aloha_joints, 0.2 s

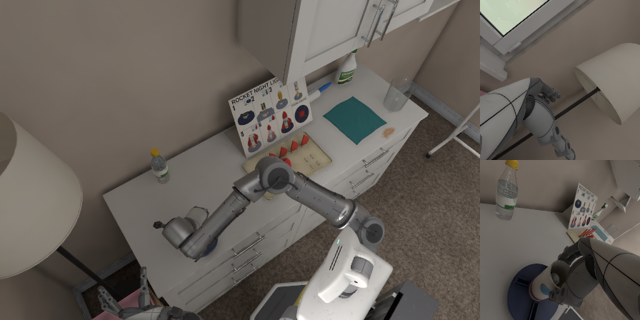R joints 127 11 -101 84 118 -99 159, 568 105 138, 0 0 -100, 26 -97 0, 49, tips 13 17 134, 27 83 135, 7 83 135, -11 47 60. L joints 13 126 -33 143 -14 -65 -135, 545 406 319, 94 -35 5, -34 -94 -3, 104, tips 9 10 133, 25 -112 135, 7 -113 135, -11 -113 131. Torso joints 557. Base. Camera 139 393 1333, 35 -43 -83, -76 -65 2
[0.235, 2.202, -0.576, 2.496, -0.252, -1.141, -2.364, 1.00, 0.009, 0.010, 0.133, 0.025, -0.112, 0.135, 0.007, -0.113, 0.135, -0.011, -0.113, 0.131, 2.225, 0.198, -1.768, 1.459, 2.056, -1.724, 2.776, 0.48, 0.013, 0.017, 0.134, 0.027, 0.083, 0.135, 0.007, 0.083, 0.135, -0.011, 0.047, 0.060, 0.557, 0.000, 0.000, 0.000]

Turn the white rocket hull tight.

[0.236, 2.202, -0.577, 2.496, -0.252, -1.141, -2.363, 1.00, 0.009, 0.010, 0.133, 0.025, -0.112, 0.135, 0.007, -0.113, 0.135, -0.011, -0.113, 0.131, 2.224, 0.192, -1.770, 1.443, 2.070, -1.735, 2.791, 0.33, 0.015, 0.036, 0.130, 0.025, 0.074, 0.133, 0.007, 0.075, 0.133, -0.011, 0.047, 0.060, 0.557, 0.000, 0.000, 0.000]
